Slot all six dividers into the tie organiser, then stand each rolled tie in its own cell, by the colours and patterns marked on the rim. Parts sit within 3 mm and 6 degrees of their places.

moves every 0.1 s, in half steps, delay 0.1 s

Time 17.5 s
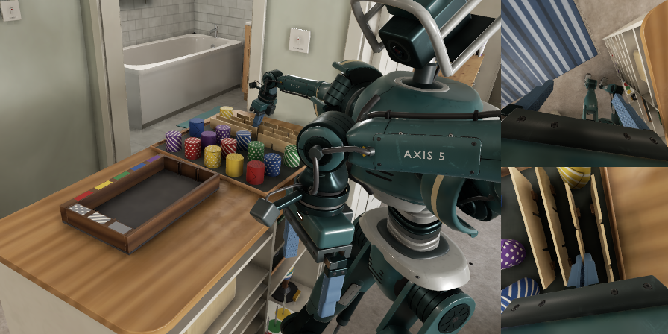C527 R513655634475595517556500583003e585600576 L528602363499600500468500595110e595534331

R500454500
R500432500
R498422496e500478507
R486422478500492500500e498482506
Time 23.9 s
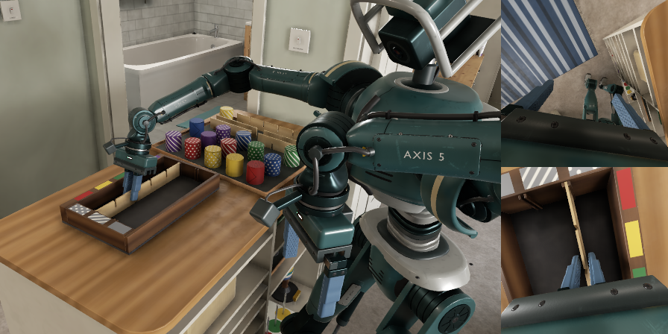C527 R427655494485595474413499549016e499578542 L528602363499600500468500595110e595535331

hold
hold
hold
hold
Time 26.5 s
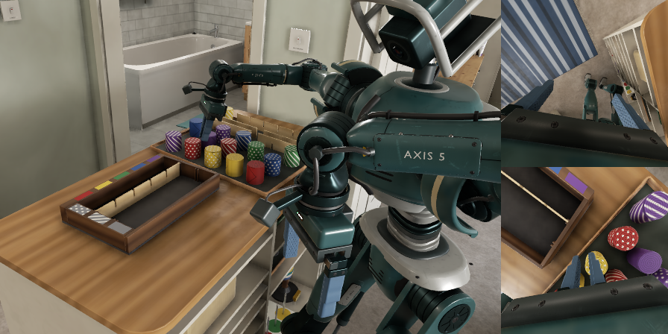C527 R477635563477597494475500597016e564589581 L528602363499600500468500595110e595535331

R577500601502534497500e578530492
R575500600501534496500e567522489
R576500603501536496500e563514489
R578500603501536496500e557510487
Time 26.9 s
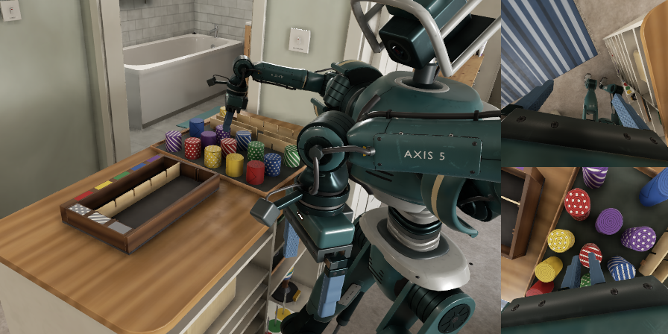C527 R493635585479598500501501600016e579595579 L528602363499600500468500595110e595535331

R576500599501534496500e547508488
R575502600501534496500e538504489
R577502601501534496500e533500491
R576500599501534496500e523496494
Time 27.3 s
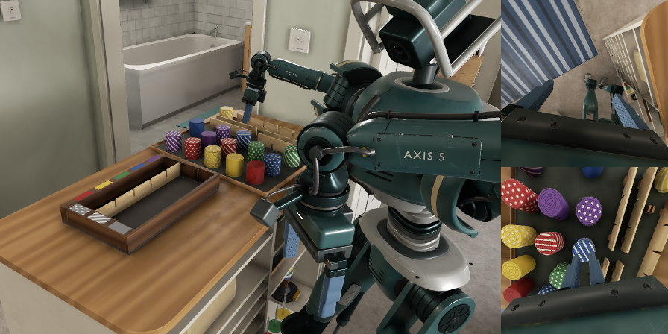C527 R510635607482598504526501596016e589596576 L528602363499600500468500595110e595535331

R576500599499534497500e517494497
R574502598499534497500e510490499
R568512589499532497500e502494501
R557522576499526497500e497498501
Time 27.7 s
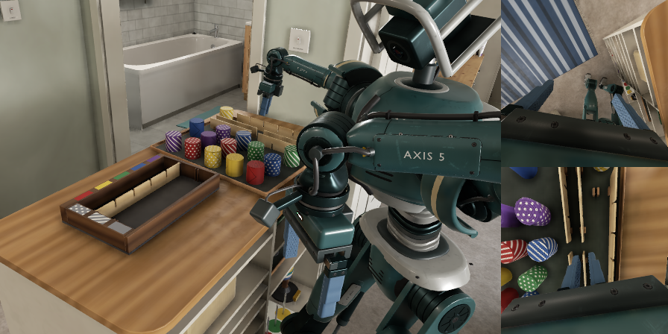C527 R526636627486599507550501587016e591594576 L528602363499600500468500595110e595535331

R534534547501516498500
R512536518
R502524504
hold
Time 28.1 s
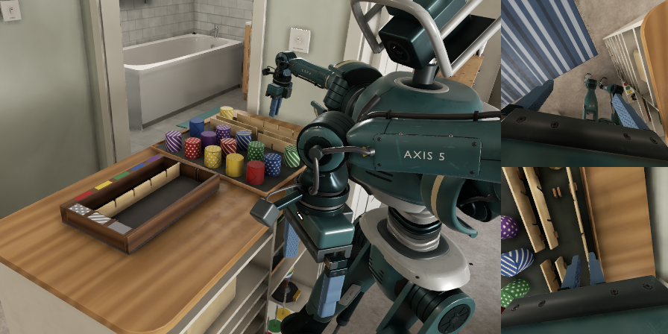C527 R530642634487599508556501583016e591595576 L528602363499600500468500595110e595535331

R498502499
hold
R498502499
R503518499500502500500
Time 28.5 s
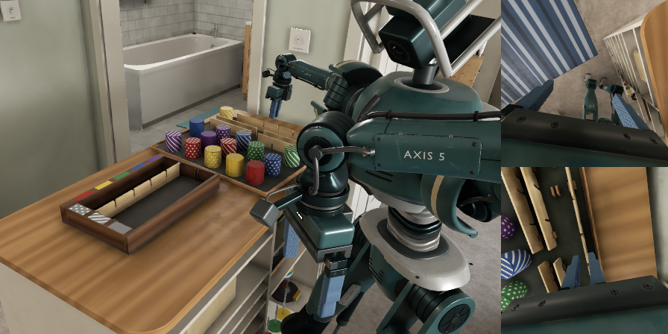C527 R530643634487599508556500583016e591596576 L528602363499600500468500595110e595535331

R506534499
R504544501
R502546501e496520495
R500542500e496520495
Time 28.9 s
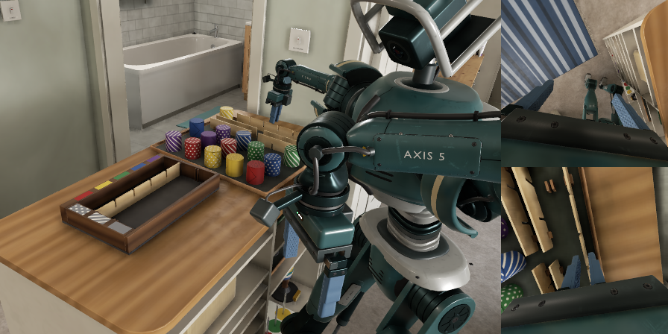C527 R531651634487599508556500583016e591599575 L528602363499600500468500595110e595535331

R501536498e498516496
R501522498
R500506500
hold
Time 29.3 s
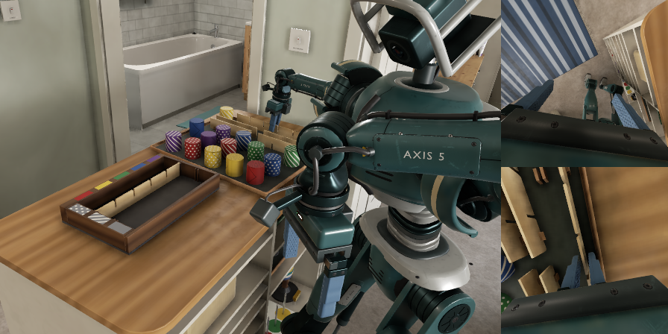C527 R531656634487599508556500583016e591601574 L528602363499600500468500595110e595535331

R500500500500500500484
hold
R500500500
hold
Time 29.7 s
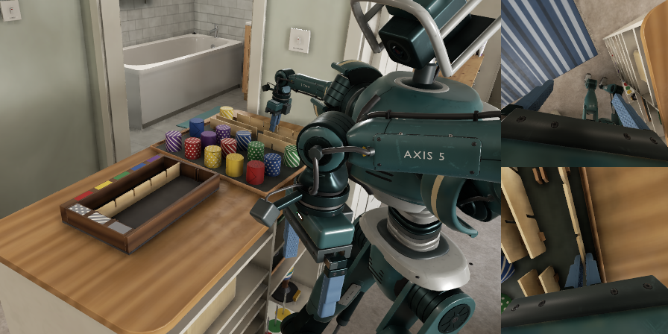C527 R531656634487599508556500583004e591601574 L528602363499600500468500595110e595535331

hold
hold
R500476500
R500452500
R500428500e503476507
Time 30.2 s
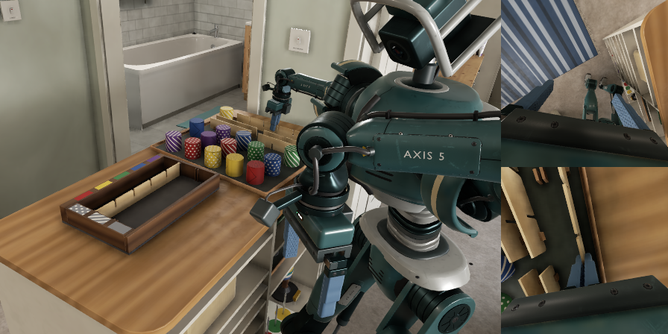C527 R531653634487599508556500583003e591598575 L528602363499600500468500595110e595535331

R497418498500498500500e500474507
R483422474500490500500e504478505
R466438446500482500500e506486502
R448464420500472500500e506496499
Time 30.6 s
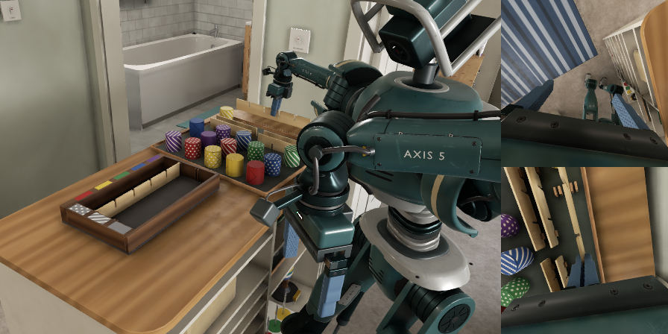C527 R527635628486599508550500586003e592594575 L528602363499600500468500595110e595535331

R437488400500464500500e501504498
R433502391498462499500e493510500
R433502391497462501500e485504504
R431500391499462502500e476502508
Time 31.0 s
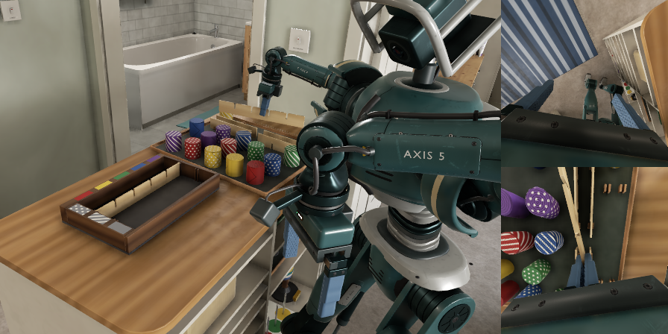C527 R516634609486599505529500596003e591595576 L528602363499600499468500595110e595535331

R431500391500460500500e466500511
R431500391500460500500e458496513
R432500390497462501500e450490514
R432500390497462501500e444486516
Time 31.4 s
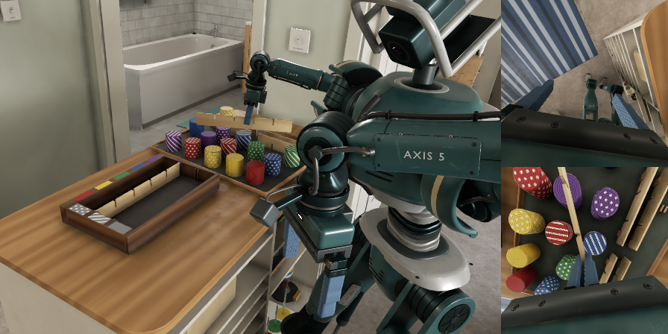C527 R499634582485599500496499600003e582594578 L528602363499600499468500595110e595534331

R433500391499462502500e431482514
R431498391499460502500e420480512
R432498390500460500500
R433500391500462500500
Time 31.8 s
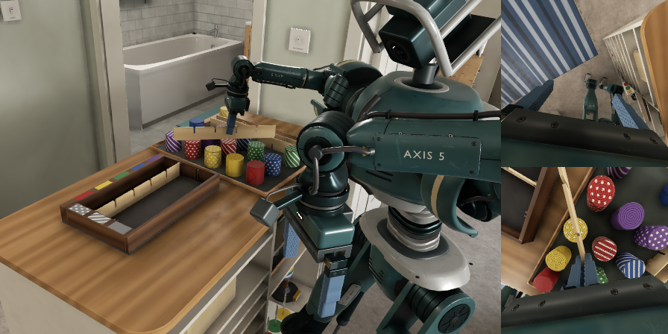C527 R487634561485599496471500596003e565589581 L528602363499600500468500595110e595535331

R435500392499462502500
R433500391499460502500
R432500392498462499500
R432500392498462499500
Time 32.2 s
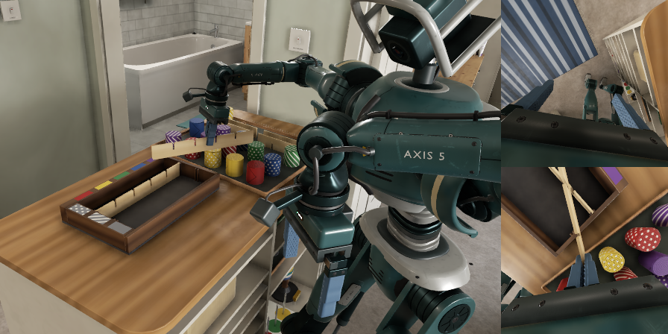C527 R473634537487599492445499583003e543579578 L528602363499600499468500595110e595535331

R432498392499462502500
R434498394499462502500e396460443
R436500395499462502500e402462435
R438508401499464502500e411468429
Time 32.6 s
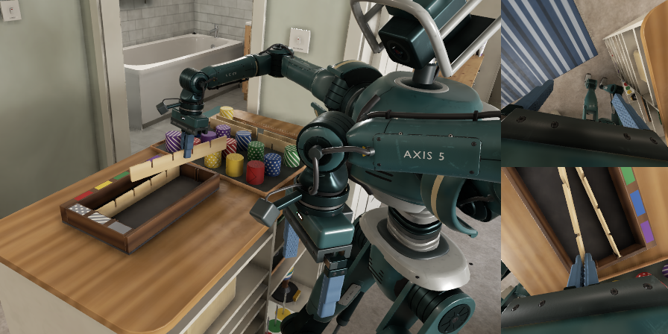C527 R459634514490599489423500564003e520570566 L528602363499600499468500595110e595534331

R447520417499470502500
R467530449499482502500
R486536478
R497524498
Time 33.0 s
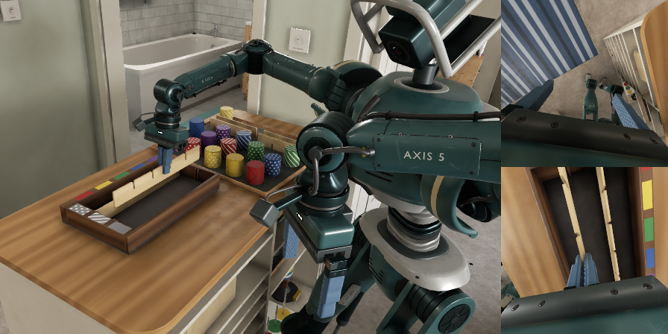C527 R450640498492599487413500549003e509569556 L528602363499600500468500595110e595535331

R499508502500500500500
hold
hold
R502506501
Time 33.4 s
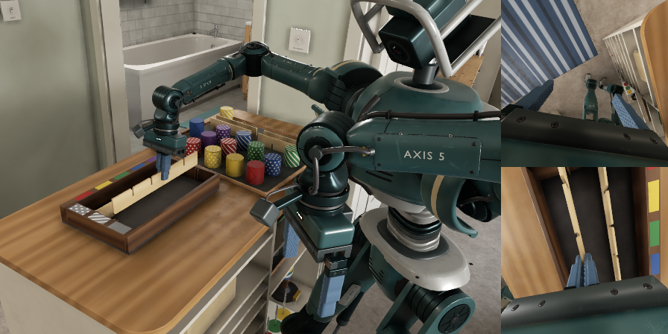C527 R450641498492599487413500549003e509570555 L528602363499600500468500595110e595535331

R502512501
R502516501
R500516500
R500518500
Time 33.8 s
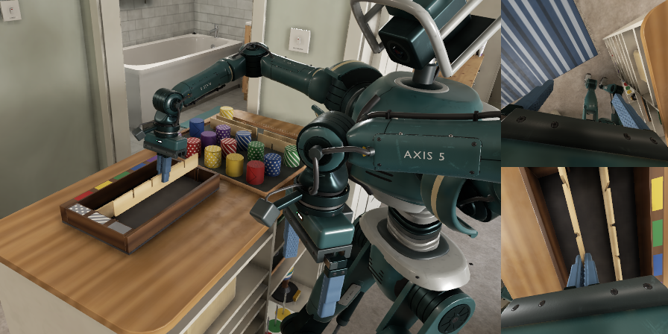C527 R450643499492599487413500549003e508571555 L528602363499600500468500595110e595535331

R500516500
hold
R500502500
hold
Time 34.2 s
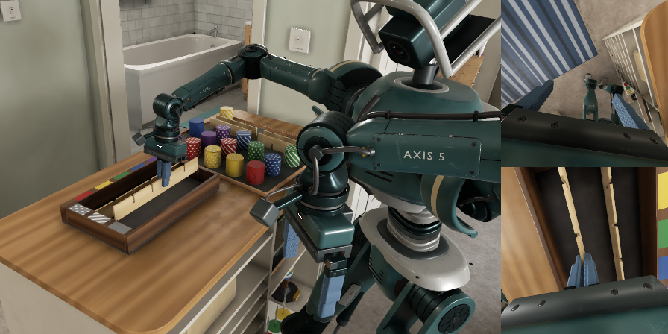C527 R450646499492599487413500549003e508571555 L528602363499600500468500595110e595535331

hold
R500510500
R500522500
R500528500
R500526500
